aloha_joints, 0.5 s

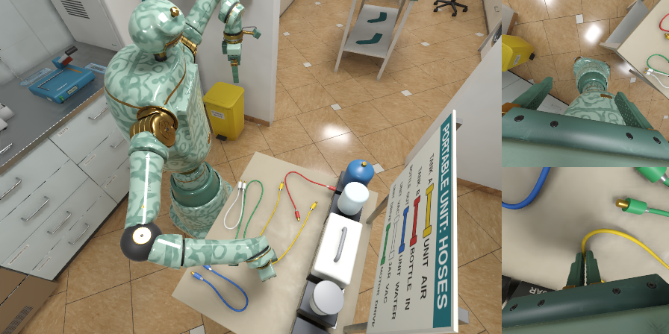R joints 29 85 -45 94 106 -72 6, 395 -531 26, 13 6 -99, -34 94 1, 5. L joints 145 40 -103 131 161 -100 114, 290 138 336, 0 0 -100, 0 -100 0, 110. Torso joints 346. Base. Camera 380 -741 898, -4 58 -81, 100 1 -4
[2.525, 0.704, -1.789, 2.284, 2.810, -1.739, 1.997, 1.00, 0.514, 1.481, -0.777, 1.635, 1.849, -1.252, 0.113, 0.05, 0.346, 0.000, 0.000, 0.000]

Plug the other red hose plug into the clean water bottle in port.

[2.525, 0.704, -1.789, 2.284, 2.810, -1.739, 1.997, 1.00, 0.496, 1.482, -0.785, 1.617, 1.835, -1.210, 0.081, 0.60, 0.346, 0.000, 0.000, 0.000]
